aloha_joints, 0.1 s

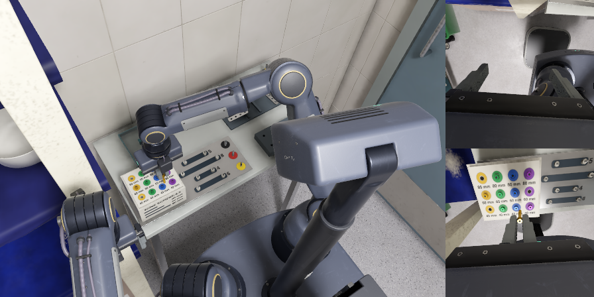R joints -26 49 38 83 -39 78 73, 376 121 1025, 0 -1 -100, 1 -100 1, 9. L joints -34 -36 -17 120 -29 101 16, 191 313 1124, 0 0 -100, 0 -100 0, 110. Torso joints 516. Base. Camera -126 276 1944, 45 -31 -84, -52 -85 4
[-0.585, -0.621, -0.289, 2.086, -0.505, 1.764, 0.287, 1.00, -0.453, 0.857, 0.660, 1.452, -0.685, 1.369, 1.274, 0.08, 0.516, 0.000, 0.000, 0.000]

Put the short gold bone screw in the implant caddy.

[-0.585, -0.621, -0.290, 2.087, -0.505, 1.763, 0.286, 1.00, -0.570, 0.972, 0.632, 1.282, -0.692, 1.407, 1.294, 0.00, 0.516, 0.000, 0.000, 0.000]
